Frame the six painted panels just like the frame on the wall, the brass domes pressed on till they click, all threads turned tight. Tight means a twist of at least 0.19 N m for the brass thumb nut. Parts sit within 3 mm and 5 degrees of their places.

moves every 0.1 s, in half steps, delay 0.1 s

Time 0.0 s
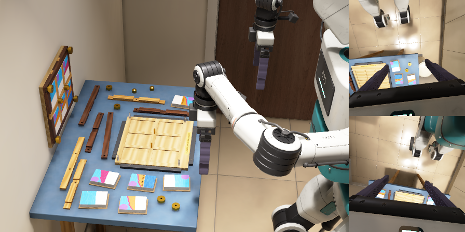C537 R568743613500600500496500400128e614658670 L521755530500600500496500400128e554691462

hold
B500500496
B501500487
B503500475
B505500463
L500500503 B506500452
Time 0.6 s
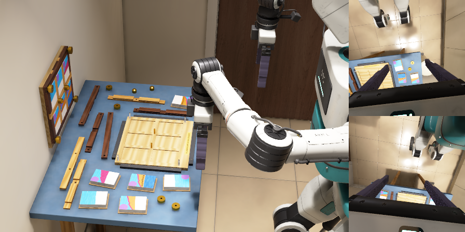C537 R571743617500600500490500400128e618658671 L519755536500600500490500400128e550691465

R501500501 L500500503 B507500442
B508499435
B508499430
L499500501 B508499427
R501500501 B509500426
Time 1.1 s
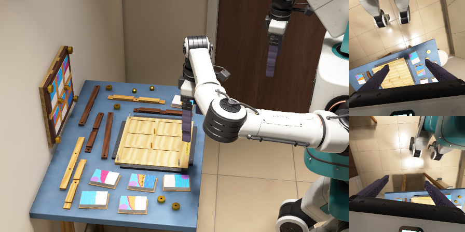C537 R585743632500600500466499406128e642658674 L515755566500600500467500406128e528691489

B509500427
B508499431
B507499437
B506500444
R499500499 B505500453
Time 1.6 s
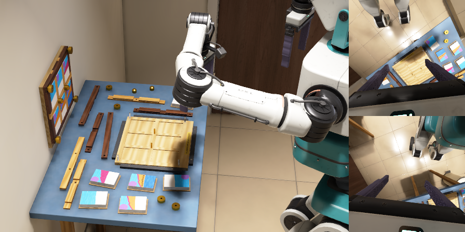C537 R603743645500600500443499418128e671658669 L518755599500600500443500418128e511691522

L500500497 B504500464
B503500477
R499500499 B502500489
L497500497 B505500498
B516500501
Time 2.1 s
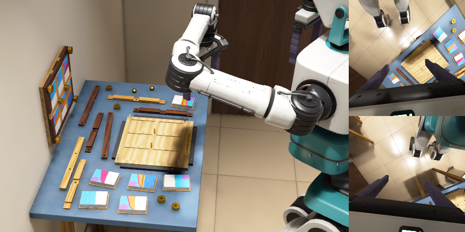C537 R611743648500600500435500424128e682658664 L522755611500600500435500424128e506691538

B530500500
B542500500
B551500500
B557500500
B559500500
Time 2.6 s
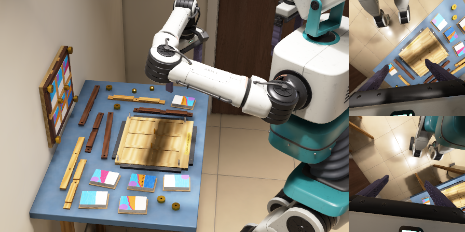C537 R595743661500600500435500424128e668658676 L506754624500600500435500424128e492691548

R499500501 B557500500
B552500500
B543500500
B531500500
B517500500
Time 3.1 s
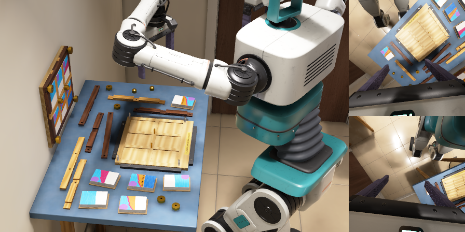C537 R573743680500600500435500424128e645658695 L484755643500600500435500424128e470691568

B505500502
B501500510
B502500522
B504500536
R497500500 B506500548
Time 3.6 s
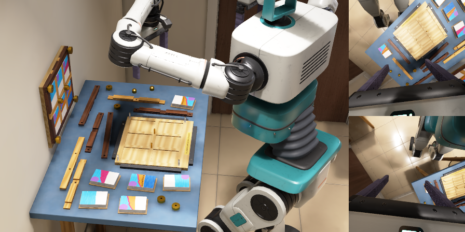C537 R566743681500600500439500421128e638658700 L479755640500600500439500421128e467691567

R499500499 L500500497 B508500558
B509500565
B510501570
R499500499 B510501572
B510501573
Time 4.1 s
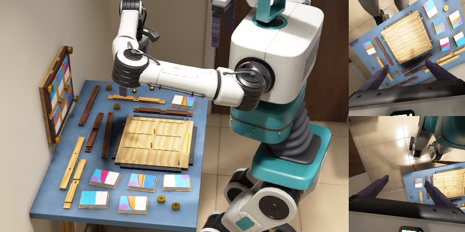C537 R541743675500600500459500409128e608658711 L466755614500600500460500408128e471691542

B509500570
B508500565
B507500557
B506501548
R501500501 B505501537
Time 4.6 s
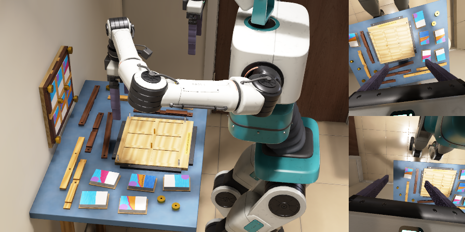C537 R517743663500600500483500401128e572658715 L460755586500600500484500401128e484691516

B503500524
B502500510
R503500503 L500498503
hold
R500500500
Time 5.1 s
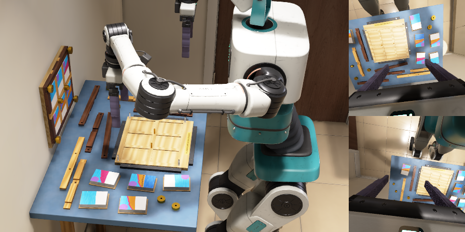C537 R512743660500600500489500401128e561658714 L460755579500600500490500401128e488691509

hold
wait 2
R499500504
R498500511501504501500
R497502519500508503500
R497502527500510503500e523508510
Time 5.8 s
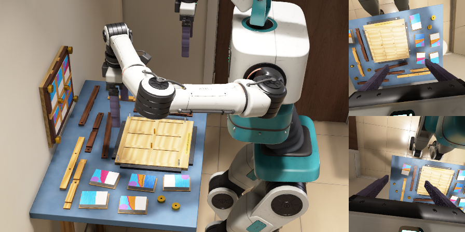C537 R512743661499600500488500401128e562658714 L460754579500600500490500401128e488691509

R495502536502510504500e529508510
R495504541502514504500e531514514
R499508547500516503500e534520519
R500510551500516503500e537524519
R502514552500518506500e538530520
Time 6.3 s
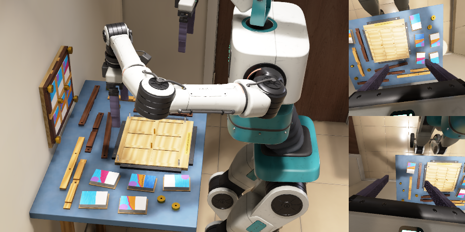C537 R511744671496600500476499403128e570663719 L460754579500600500490500401128e488691509

R504518549499518504500e540536522
R507524546497516503500e537540522
R508530545499516501500
R511534539497516500500
R512540529496512499500e525556523
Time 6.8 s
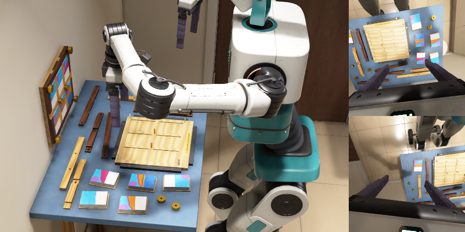C537 R512750684493600498461496408128e581674725 L460754579500600500490500401128e488691509

R510544522496508499500e516562522
R509548514496506499500e508564518
R507550504494504498500e500564516
R505550494496500496500e490562515
R502548489498498496500e482560514
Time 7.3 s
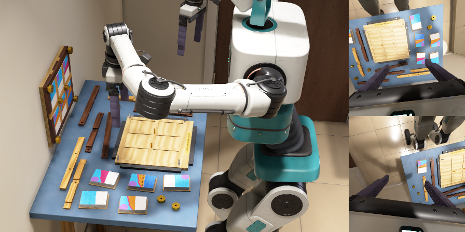C537 R515763689494600493454491412128e585691730 L460755579500600500490500401128e488691509

R499548483498494496500e478558513
R497544479500492497500e472552510
R496540478501490499500e468544506
R496536478501488499500
R496532478503488497500
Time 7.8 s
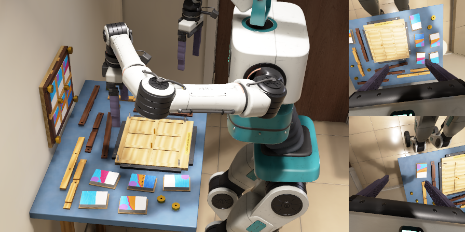C537 R514775684497600491459491409128e578706733 L460754579500600500490500401128e488691509

R494528479504488498500e462532501
R493526481506488500500e465520501
R495520485506488500500e466510499
R495516488506490500500e472508499
R495514490506490500500e474506499
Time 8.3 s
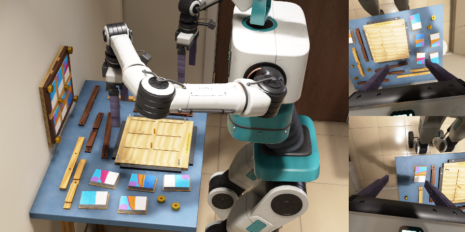C537 R513783679500600495470496405128e568713733 L460755579500600500490500401128e488691509

R497510492506492500500e477504499
R497508495504494501500e481500497
R500506497503496500500e489500498
R500502500e497500500
R500500500e500502500
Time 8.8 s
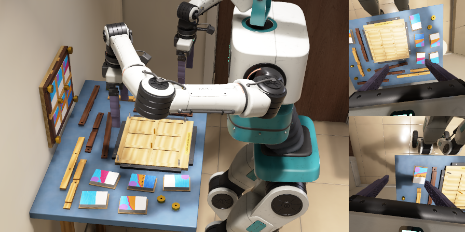C537 R512786677500600500477500403128e563714733 L460755579500600500490500401128e488691509

hold
hold
R500502494500500500460 L499504499500500500460
R499508486500500500460 L497512495500502500460
R497518470500500500460 L490528484500502500460
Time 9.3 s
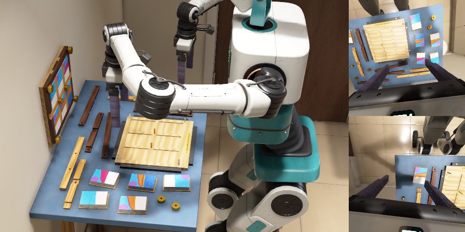C537 R512786677500600500476500403128e562714732 L460755579500600500490500401128e488692509

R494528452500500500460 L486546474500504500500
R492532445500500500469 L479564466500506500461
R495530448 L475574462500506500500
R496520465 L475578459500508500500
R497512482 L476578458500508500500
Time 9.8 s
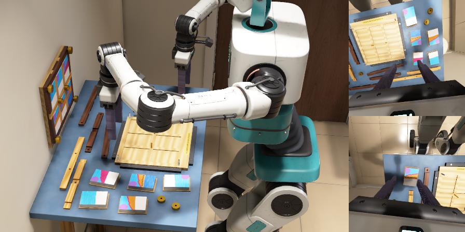C537 R511793665500600500476500403074e549722729 L455769571500600500485500401074e489699504

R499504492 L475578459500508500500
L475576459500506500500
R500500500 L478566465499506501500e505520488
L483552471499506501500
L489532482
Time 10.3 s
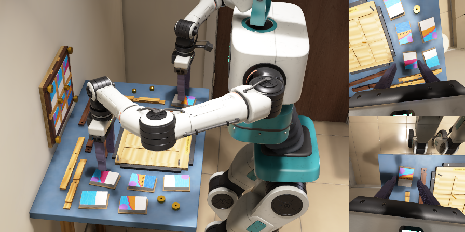C537 R510794662500600500476500403074e547723728 L448790560501600500478500402074e490708500

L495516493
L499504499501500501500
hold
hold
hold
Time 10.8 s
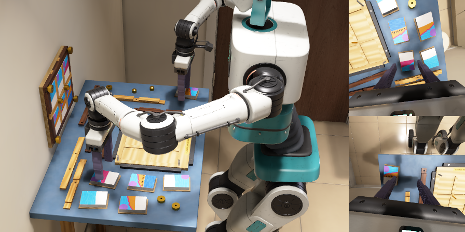C537 R510794662500600500476500403074e547723728 L447794558500600500477500403074e491710499

hold
R500498506 L500506500
R502498515 L500516500
R508496534 L500526500
R512496550 L499530499
R513500557 L500528497
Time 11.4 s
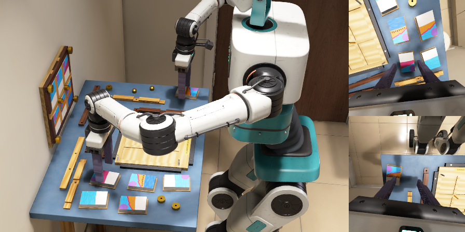C537 R511794666500600500477500403074e551721729 L447798558500600500477500403074e491712500

R512502556 L501526499
R508504539 L500518500
R506504521 L500508500
R503502508 L500504500
R500500503
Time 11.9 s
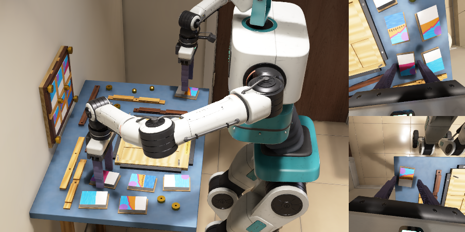C537 R514794678500600500477500403074e564716733 L447803558500600500477500403074e491715500

hold
L500500500500500500473
hold
hold
hold
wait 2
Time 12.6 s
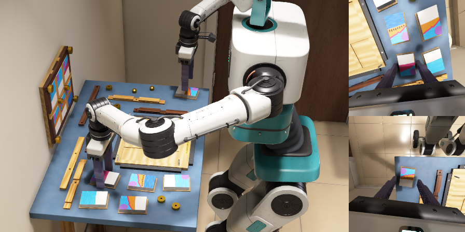C537 R514794678500600500476500403074e565715733 L447804558500600500477500403057e491715500

hold
hold
R500508500 L500490500
R500516500 L500478500500500500490
R500524500 L500458500
R500530500 L500444503
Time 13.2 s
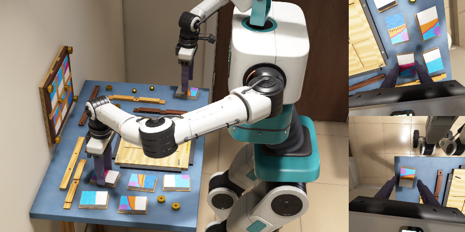C537 R514796678500600500477500403074e564716733 L447801558500600500477500403054e491714500

R501530501 L505450512
R501526501 L512466529
R500518500 L520484555499496499500
R499508499500500500473 L529496576
L535500590500496500500
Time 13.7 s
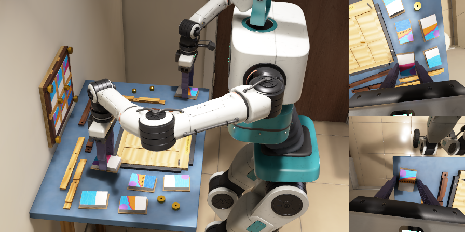C537 R514803678500600500476500403074e563718732 L449791564500600500478500402054e489709502

L537500597501494501500
L537500600501494501500
L537500600501494499500e481500576
L537502600501494499500e484498582
L539504598501494501500
